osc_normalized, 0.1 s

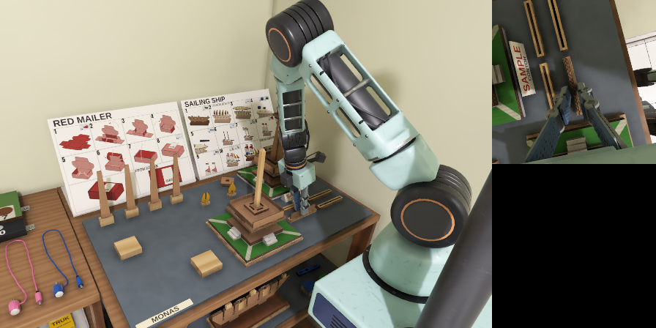R 438 -172 53, 0 -31 -95, -100 0 0, 16. Base. Camera -141 525 674, 69 -55 -48, -59 -81 8

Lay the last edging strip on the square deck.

[0.000, 0.000, 0.000, 0.000, 0.000, 0.000, 1.00, 0.000, 0.000, 0.000]
